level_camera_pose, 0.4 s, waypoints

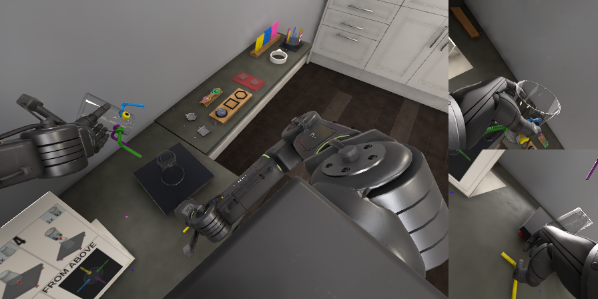R -109 669 206, 0 100 0, -77 0 64, 9, tips 14 24 90, 14 55 92, 5 36 63, -8 34 55, -18 33 50. L -286 366 351, 19 23 95, 67 -74 5, 57, tips 14 -1 105, 18 -70 106, 3 -70 106, -10 -67 103, -23 -69 92. Base. Head -41 54. Camera 701, 0 81 58, 100 0 0
R473667302500600500423500564009t500500500i500500500m500500500r500500500l500500500 L428592338519523595567426505057t500500500i500500500m500500500r500500500l500500500 B500500500 E500500

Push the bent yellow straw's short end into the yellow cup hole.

R472667301500600500423500564009m500500499 L428592338519523595567426505042t502459494i499523496m499511498r500504499 E501500
